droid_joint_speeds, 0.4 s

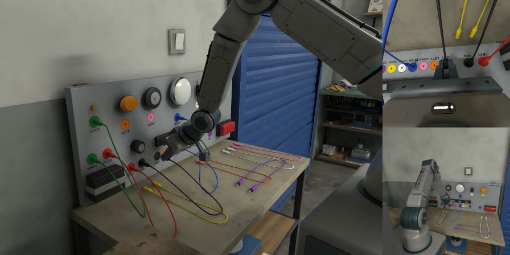R joints -16 48 -11 111 -13 -24 18, 684 83 98, 70 10 -71, -14 99 0, 11. Torso joints 566. Base. Camera 8 620 453, 69 -66 -29, -69 -72 0

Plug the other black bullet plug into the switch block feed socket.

[0.05, 0.07, 0.04, -0.15, -0.04, 0.08, 0.02, 1.00, 0.000, 0.000, 0.000, 0.000]
